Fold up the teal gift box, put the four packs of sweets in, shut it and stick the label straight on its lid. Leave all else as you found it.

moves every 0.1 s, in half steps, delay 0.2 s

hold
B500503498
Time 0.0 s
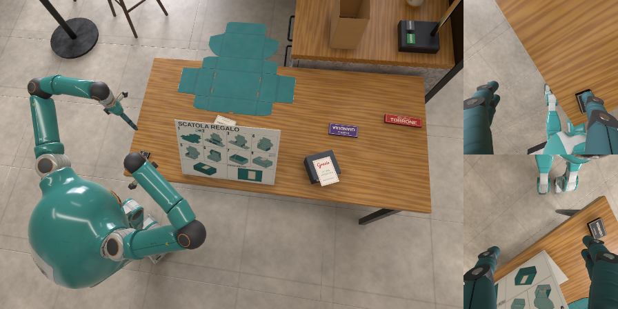C571 R400797320500600500426500567126t500425646i512574647m488574647e447754264 L348813398499600500575500433126t500575645i512426647m488426647e277767411

B501509495
B502515492
B502516491
B501511494
hold
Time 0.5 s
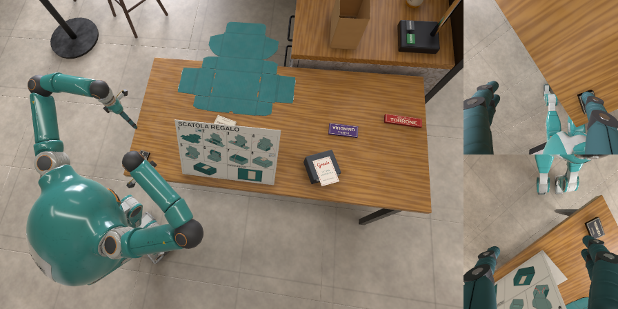C571 R397797322500600500427500568126t500425646i512574647m488574647e444754265 L348813401499600500573500432126t500575645i512426647m488426647e276767414

B500500500
B500501499
B500502498
B500504498
B500505498
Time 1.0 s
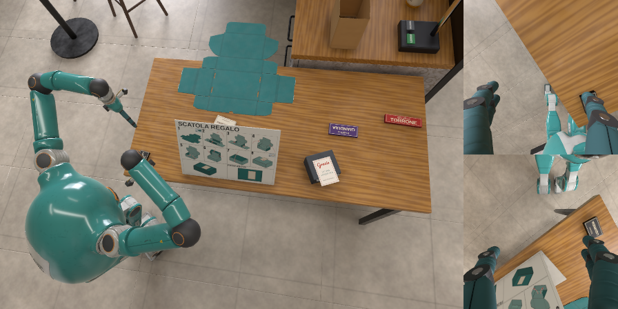C571 R396797323500600500428500569126t500425646i512574647m488574647e442754266 L347813402499600500573500431126t500575645i512426647m488426647e276767417

B501505497
B501506496
B501507496
B501508496
B501508496
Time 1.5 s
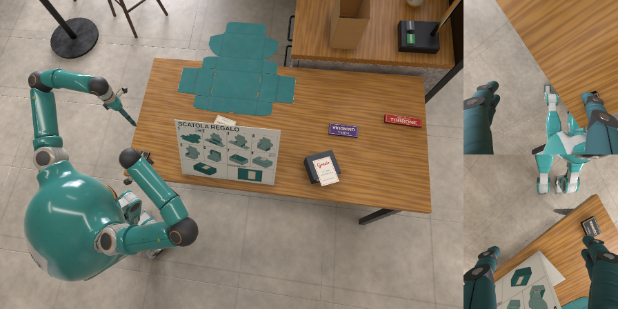C571 R395797324500600500428500570126t500425646i512574647m488574647e440754266 L347813404499600500572500431126t500575645i512426647m488426647e275767419

B501509495
B501509495
B501510494
B501510494
B501510494
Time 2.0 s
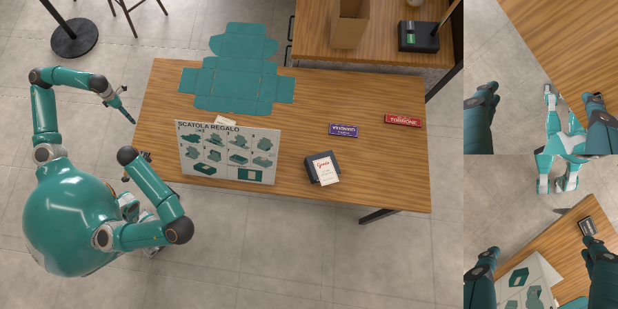C571 R392797326500600500430500571126t500425646i512574647m488574647e436754268 L346813407499600500571500429126t500575645i512426647m488426647e275767424

B501511494
B501511494
B501511494
B501510494
B501510494
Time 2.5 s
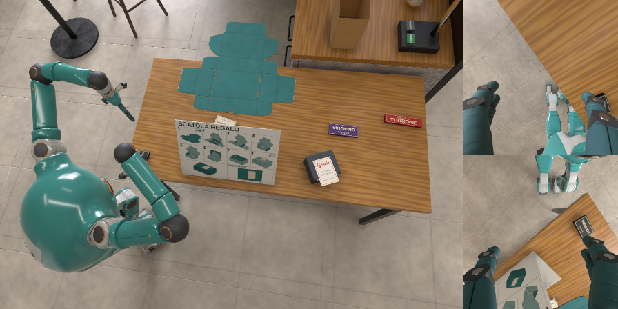C571 R389797329500600500431500573126t500425646i512574647m488574647e432754270 L345813411499600500569500428126t500575645i512426647m488426647e274767430

B501510495
B501510495
B501510495
B501510494
B501509495
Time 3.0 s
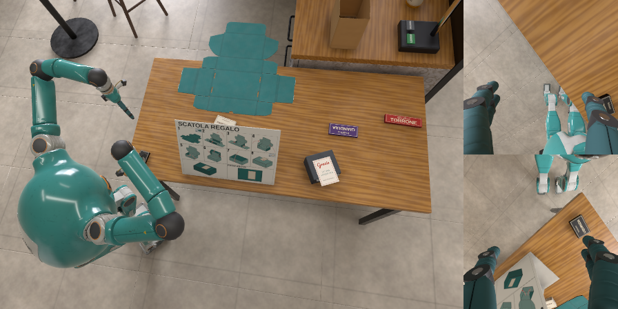C571 R387797331500600500433500574126t500425646i512574647m488574647e429754271 L344813414499600500568500426126t500575645i512426647m488426647e274767433

B500508496
B500507496
B501506496
B501506496
B501505497
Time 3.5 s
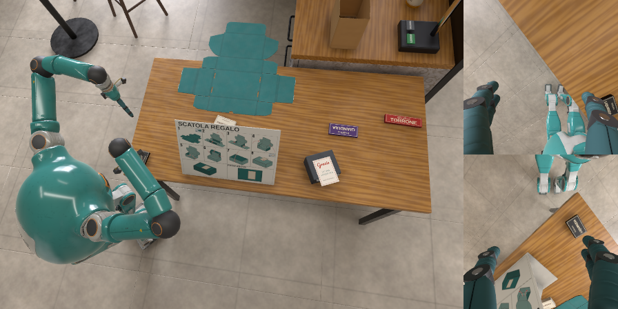C571 R385797333500600500434500575126t500425646i512574647m488574647e425754272 L343813416499600500566500425126t500575645i512426647m488426647e273767438

B500504498
B500504498
hold
hold
hold
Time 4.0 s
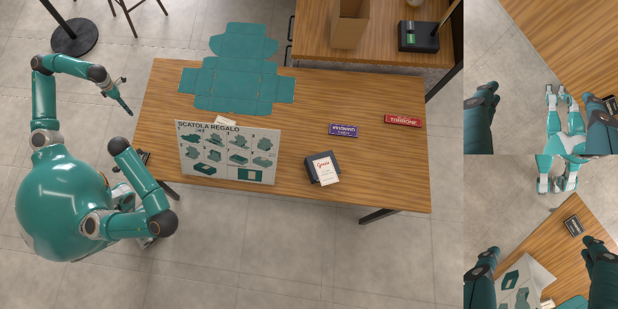C571 R384797334500600500435500576126t500425646i512574647m488574647e424754273 L343813418499600500566500424126t500575645i512426647m488426647e273767440

hold
hold
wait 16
B500501499
B498504495
B495509489
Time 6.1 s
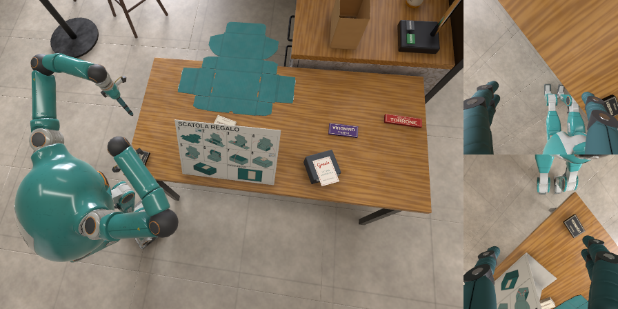C571 R384797334500600500435500576126t500425646i512574647m488574647e423754273 L343813418499600500566500424126t500575645i512426647m488426647e273767440

B492514483
B490519477
B488523471
B486527467
B484530463
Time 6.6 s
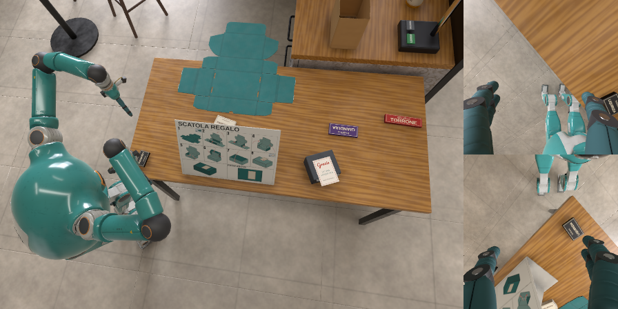C571 R379797332500600500439500579126t500425646i512574647m488574647e416754269 L342813418499600500562500421126t500575645i512426647m488426647e274767444

B483533459
B483535457
B482537455
B481538454
B481538453
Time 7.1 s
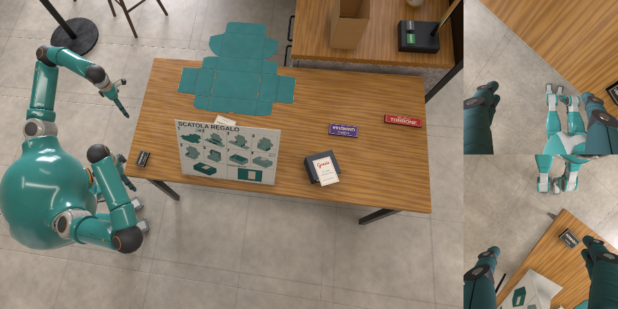C571 R365797327500600500451500587126t500425646i512574647m488574647e392754260 L341813418499600500550500413126t500575645i512426647m488426647e277767453

B481537454
B482536456
B483534458
B484532461
B486528465
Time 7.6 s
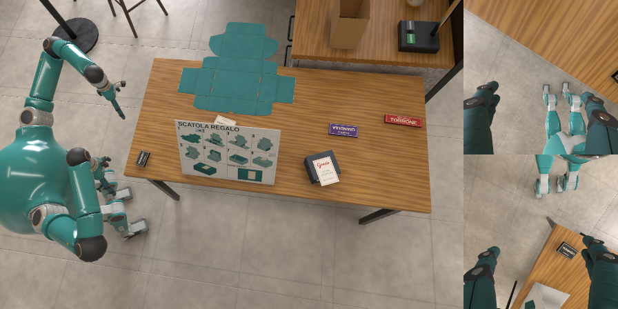C571 R348797325500600500467500594126t500425646i512574647m488574647e363754253 L339813418499600500534500406126t500575645i512426647m488426647e283767463

B488524469
B489520474
B491516480
B494512486
B497507492
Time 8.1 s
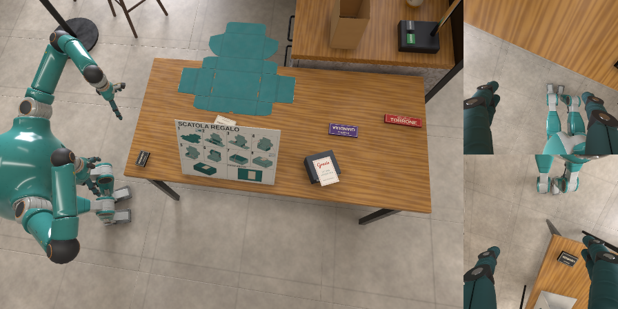C571 R334797325500600500480500598126t500425646i512574647m488574647e338754252 L339813418499600500521500402126t500575645i512426647m488426647e289767471

hold
B500502500
B501504500
B502508499
B503512498
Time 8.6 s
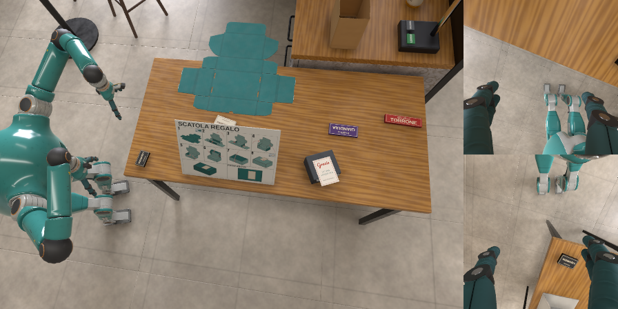C571 R332797325500600500482500598126t500425646i512574647m488574647e336754253 L339813418499600500519501402126t500575645i512426647m488426647e289767473

B503515497
B503517497
B504520497
B505523496
B506525496
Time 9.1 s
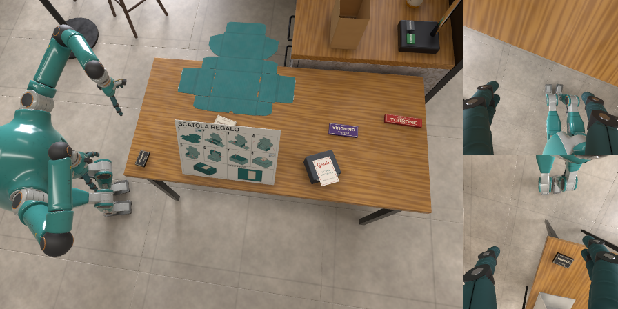C571 R332797331500600500482500598126t500425646i512574647m488574647e335754258 L339813424499600500518500402126t500575645i512426647m488426647e290767478

B506527496
B507530495
B507532494
B508533494
B508534495
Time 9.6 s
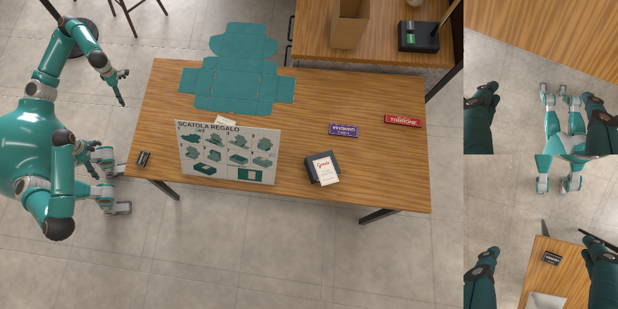C571 R332797344500600500484500599126t500425646i512574647m488574647e334754271 L341813437500600500517500401126t500575645i512426647m488426647e293767492

B508536495
B508537494
B509538493
B509539493
B509539494
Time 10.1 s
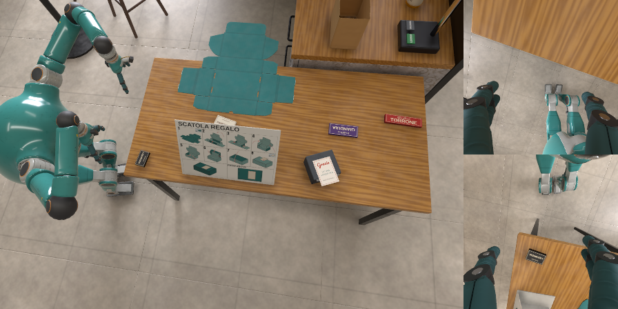C571 R333797362500600500486500599126t500425646i512574647m488574647e334754289 L344813454500600500515500401126t500575645i512426647m488426647e297767510

B509539494
B509540494
B509539494
B509538494
B509538493
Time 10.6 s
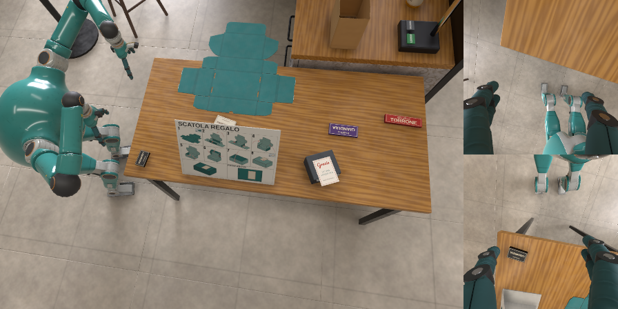C571 R334797381500600500489500599126t500425646i512574647m488574647e333754308 L347813474500600500512500401126t500575645i512426647m488426647e302767531

B508537494
B508535494
B508534495
B507533495
B507530495
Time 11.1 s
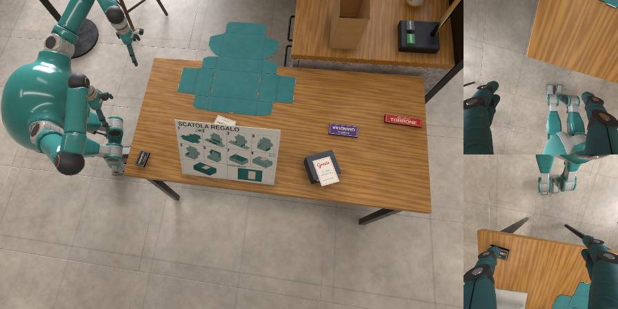C571 R336797400500600500491500600126t500425646i512574647m488574647e333754327 L351813492500600500510500400126t500575645i512426647m488426647e307767550

B507528495
B506526496
B505524496
B505522496
B504519497
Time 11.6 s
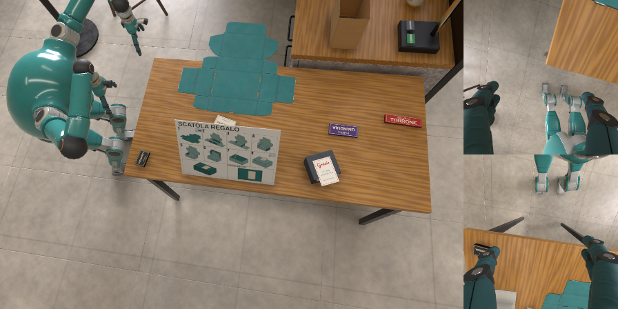C571 R338797415500600500493500600126t500425646i512574647m488574647e334754342 L355813507499600500508500400126t500575645i512426647m488426647e312767566

B503516498
B503513498
B503510498
B502507499
hold
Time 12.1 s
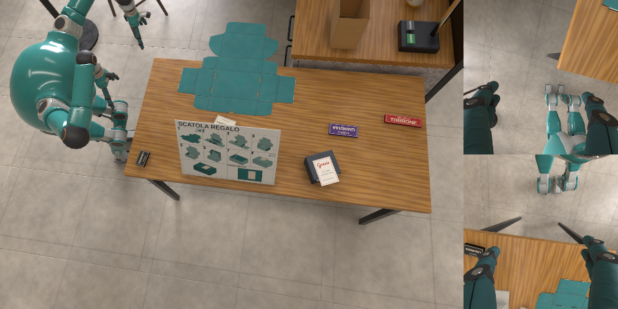C571 R339797424500600500494500600126t500425646i512574647m488574647e334754351 L357813516500600500507500400126t500575645i512426647m488426647e314767575

hold
hold
hold
hold
L509500499497492497500t500497500i500503500m500503500
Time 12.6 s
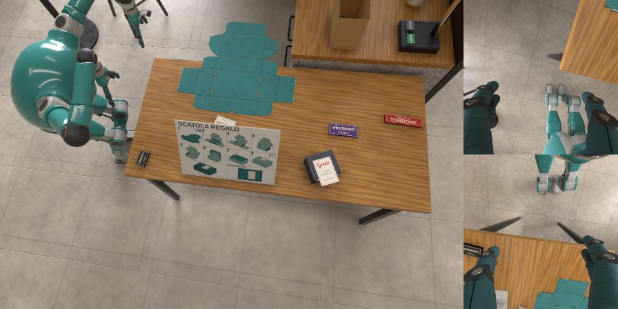C571 R339797426500600500494500600126t500425646i512574647m488574647e334754353 L357813517500600500507500400126t500575645i512426647m488426647e315767577

L520500497494482493500t500489500i500511500m500511500
L532502495494474489500t500488500i500512500m500512500
L536502495493470486500t500490500i500511500m500511500
L539502494491468486500t500493500i500511500m500511500
L539502494491468486500t500494500i500511500m500511500
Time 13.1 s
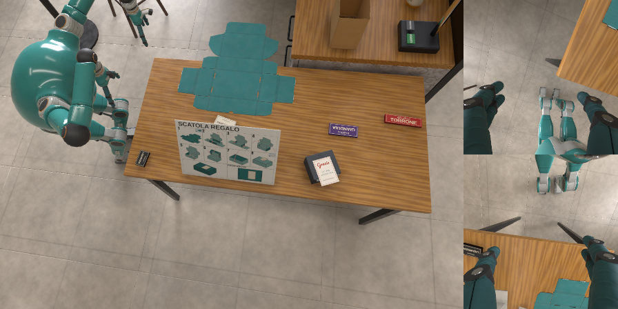C571 R339797426500600500494500600126t500425646i512574647m488574647e334754353 L361813517505600497518497402112t500565646i512436647m488436647e315767577

L539502494491468486500t500494500i500511500m500511500
L539504494490468487500t500494500i500511500m500511500
L539504494490468487500t500493500i500511500m500511500
L539502494491468486500t500492500i500511500m500511500
L537502493491468486500t500491500i500512500m500512500
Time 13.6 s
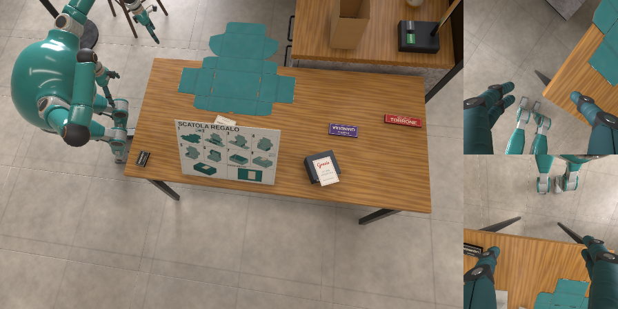C571 R339797426500600500494500600126t500425646i512574647m488574647e334754353 L372814515519598492546484412086t500555646i512452647m488452647e316768577

L537502493491468486500t500491500i500512500m500512500e507496492
L539502494491468486500t500491500i500505500m500505500
L540502492491468486500t500491500i500506500m500506500
L539504494493468486500t500489500
L539504494493468486500t500499499i500502499m500502499
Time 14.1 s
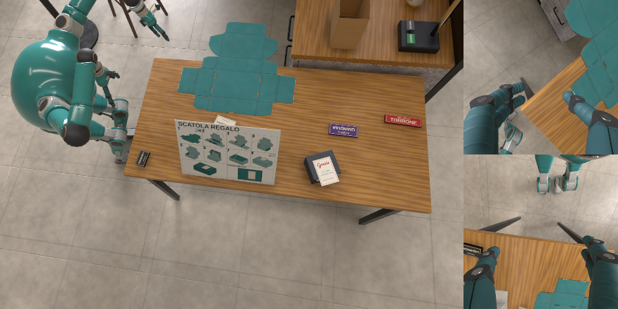C571 R339797426500600500494500600126t500425646i512574647m488574647e334754353 L384814513535593493568469434056t500541646i512468647m488468647e318769575

L538502491491468486500t500492498i500508498m500508498
L538502491491468486500t500496500i500501500m500501500
L540504492491468486500t500495500
L539504494491468486500t500497500i500501500m500501500
L537504493491468486500t500498500i500499500m500499500
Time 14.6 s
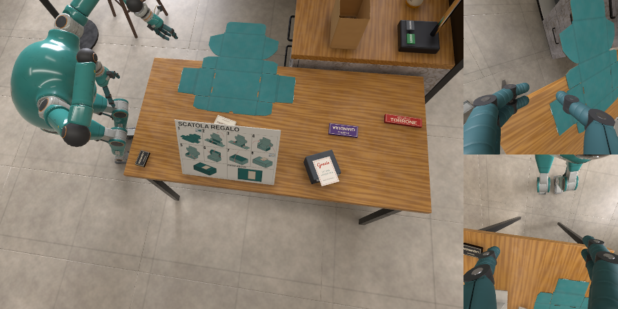C571 R339797426500600500494500600126t500425646i512574647m488574647e334754353 L395815511549587498580455460040t500531645i512474646m488474646e323770571

L538502491491468486500t500499500e522498476
L540502492491468486500
L540502492491468486500
L540504492490466487500
L540504492491468486500
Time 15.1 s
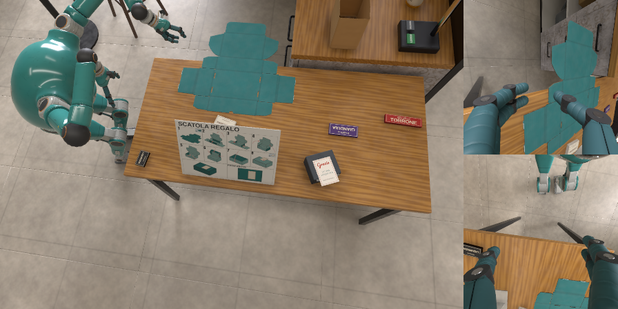C571 R339797426500600500494500600126t500425646i512574647m488574647e334754353 L405815510558581506581443486039t500529645i512473646m488473646e328770567

L540504492493468486500
L537504493493468486500
L531502493492472488500
L526502495493480491500
L514500497498490495500
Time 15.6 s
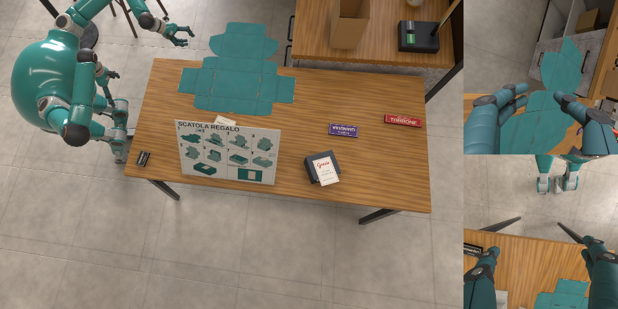C571 R339797426500600500494500600126t500425646i512574647m488574647e334754353 L416816508564574519573433515039t500529645i512473646m488473646e336773558

hold
L500500500500500500500
hold
L502504501
L507520505502500494500
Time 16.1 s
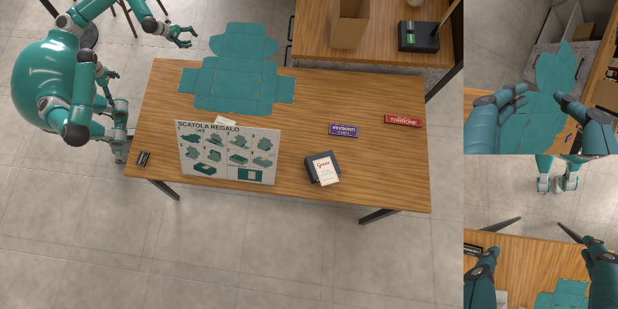C571 R339797426500600500494500600126t500425646i512574647m488574647e334754353 L420817507565572523568431524039t500529645i512473646m488473646e339774555

L513542510504498489500e503518503
L520564514506498485500e505530504
L526576517505500481500e507540503
L529580520506500479500
L531572519505500481500
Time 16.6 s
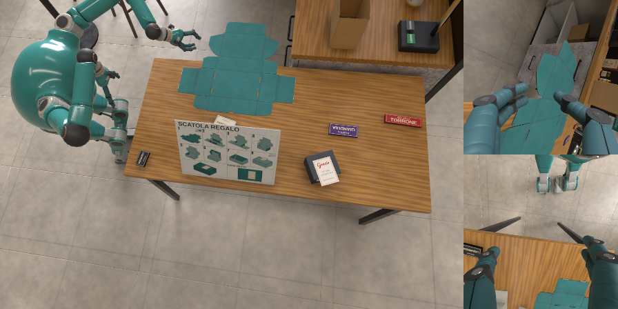C571 R339798426500600500494500600126t500425646i512574647m488574647e334754353 L424829511572564526560423522039t500529645i512473646m488473646e340781555

L538552519506500485500
L544532519504500489500
L545516518503498493500
L544508515502500494500
L538502513502500494500
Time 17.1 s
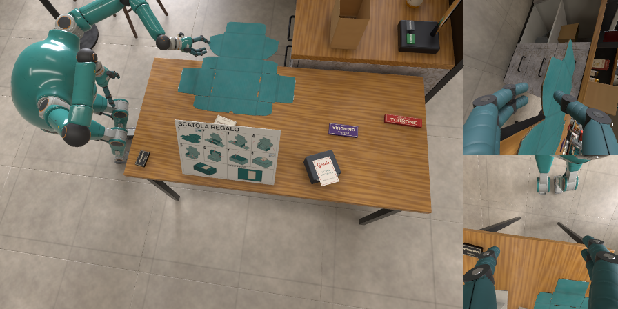C571 R339797426500600500494500600126t500425646i512574647m488574647e334754353 L434841515580553529550415518039t500529645i512473646m488473646e342789554

L528502511
L515500506
hold
hold
L498498499502502501500t500496500i500504500m500504500e501490498
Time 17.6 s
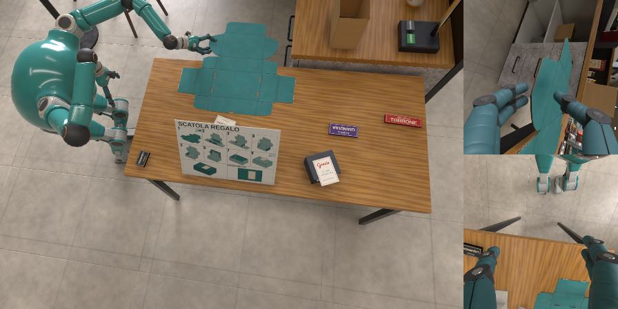C571 R339797426500600500494500600126t500425646i512574647m488574647e334754353 L441842518581550530547414517039t500529645i512473646m488473646e343792551

hold
L498496499504502501500t500496500i500505500m500505500
L496496499506504502500t500496500i500504500m500504500
L498494499506504502500t500496500i500504500m500504500
L500494500507504503500t500496500i500504500m500504500
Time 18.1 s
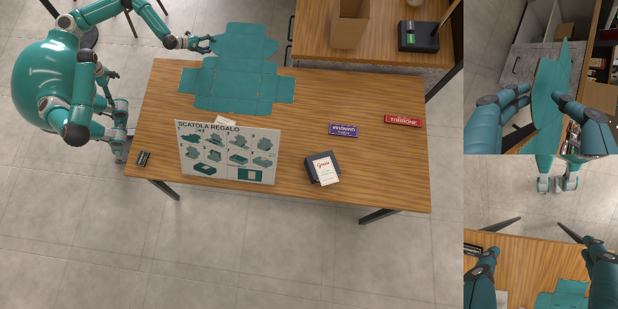C571 R339797426500600500494500600126t500425646i512574647m488574647e334754353 L441841518581550530548414514031t500525645i512477646m488477646e343791551

L500494500507504503500t500496500i500504500m500504500
L501492498506504502500t500496500i500504500m500504500
L501492498506504500500t500496500i500505500m500504500
L500492500506504500500t500496500i500499500m500504500
L500494500506504502500t500496500m500505500
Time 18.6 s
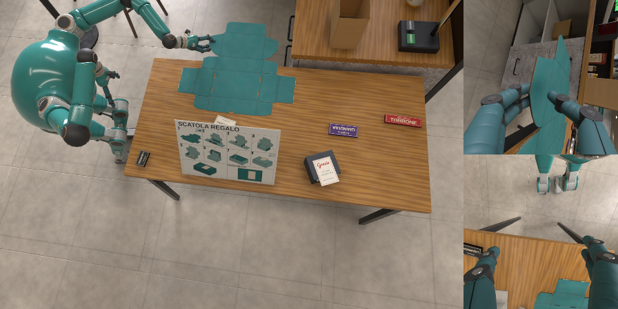C571 R339797426500600500494500600126t500425646i512574647m488574647e334754353 L441839518581550530551414507018t500518645i512482647m488483646e343789551

L502494501506504502500t500496500i500498500m500505500
L502494501506502502500t500496500m500499500
L500494500504502501500t500496500m500498500
Lt500496500
L497500501t500496501
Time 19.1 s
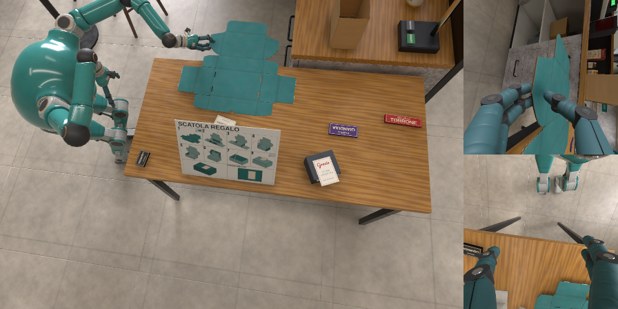C571 R339797426500600500494500600126t500425646i512574647m488574647e334754353 L441838518581550530552415501012t500512645i512481647m488485647e343788551

L484500502t500496501
L469500507t500497500i500501500m500502500
L453500511t500494497i500506498m500507498
L443500514500502500500t500486491i500514495m500514494
L440500517t500479486i500520492m500520491e474484539
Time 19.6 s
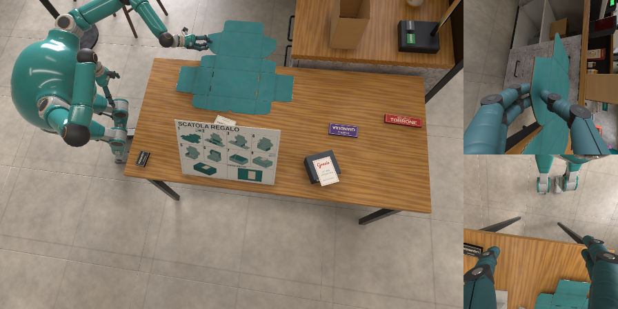C571 R339797426500600500494500600126t500425646i512574647m488574647e334754353 L436838519581550530552415500007t500507646i512481647m488484647e342787554

L439500519500502500500t500480486i500518492m500519491
L441500518502504501500t500480487i500518492m500519491
L441500520502504501500
L441500520499506502500
L440500521499506502500t500481488
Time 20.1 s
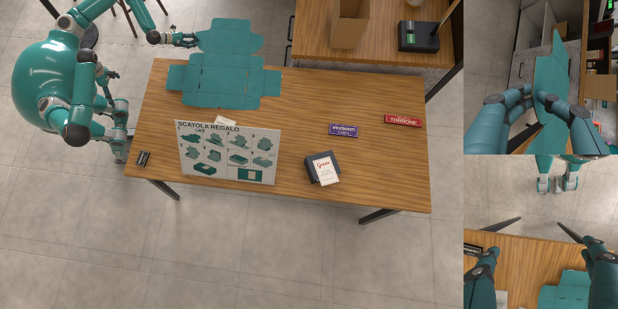C571 R339797426500600500494500600126t500425646i512574647m488574647e334754353 L420838523582550528552415498000t500502642i512486645m488489645e334784565

L440500521500506500500e459488538
L443500520500506500500
L442500522500508500500
L441502524500508500500
L442500527500510500500
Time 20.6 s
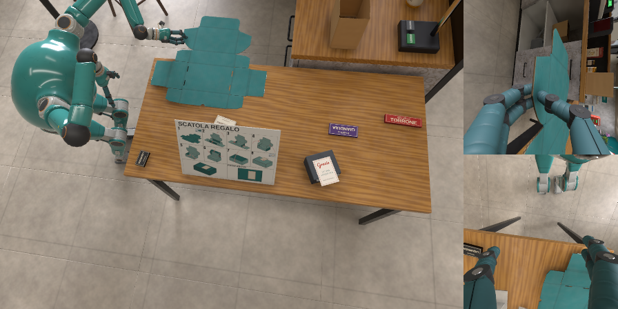C571 R339797426500600500494500600126t500425646i512574647m488574647e334754353 L403837528584550523552415496000t500502642i512486645m488489645e323782575

L446500528500514500500
L456500525502514501500
L466500521501512503500
L482500512499508502500
L494500504
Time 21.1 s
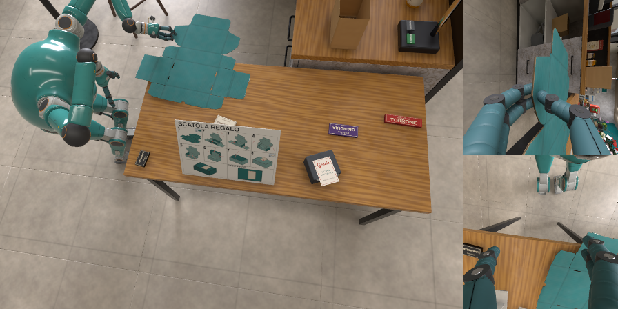C571 R339797426500600500494500600126t500425646i512574647m488574647e334754353 L388838535586550513551415490000t500502642i512486645m488489645e304780587

hold
hold
L500500506500506500500
L501500513500514500500
L502500518500522500500
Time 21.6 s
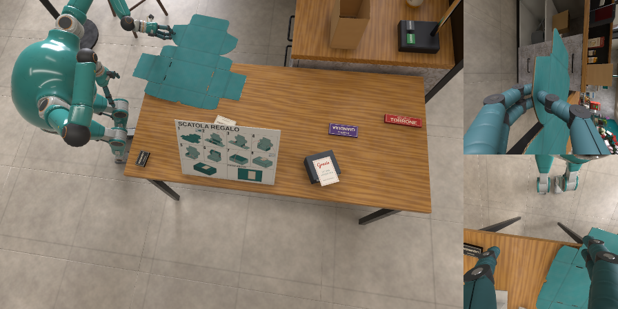C571 R339797426500600500494500600126t500425646i512574647m488574647e334754353 L388838536586550511551415489000t500502642i512486645m488489645e302780588

L506500517500526500500
L511500515500526500500
L515500512500526500500
L519500507500528500500
L524500505502528501500
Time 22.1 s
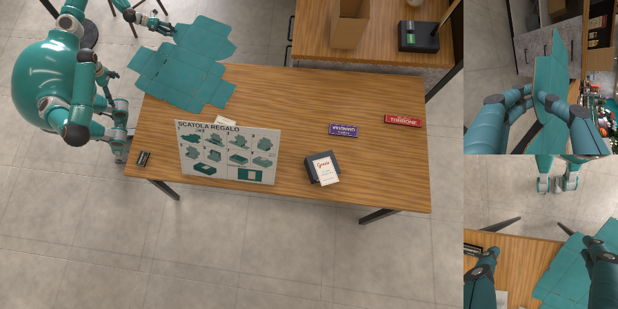C571 R339797426500600500494500600126t500425646i512574647m488574647e334754353 L389838540586550493548415479000t500502642i512486645m488489645e291778591

L530500499502528501500
L537500493500526500500
L543500489500526500500
L547500484500526500500
L542500482500524500500
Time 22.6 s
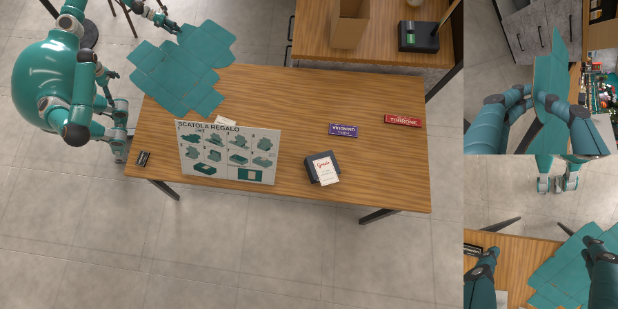C571 R339797426500600500494500600126t500425646i512574647m488574647e334754353 L399838539581550470540415466000t500502642i512486645m488489645e293778591

L535500482500520500500
L530498484500516500500t500482489m500519491
L529496486501514498500
L529498486503514499500
L521502491502512501500
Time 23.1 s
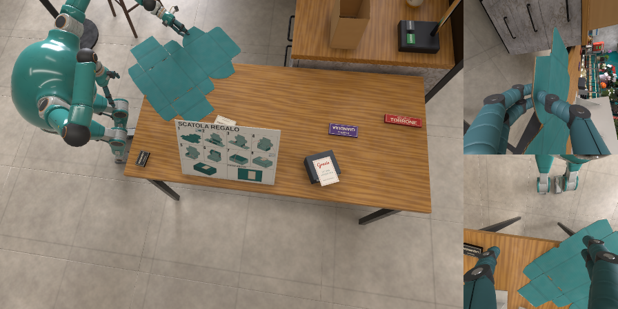C571 R339797426500600500494500600126t500425646i512574647m488574647e334754353 L408838535575550457534415461000t500502642i512487645m488489645e303773586

L508500497
hold
hold
hold
hold
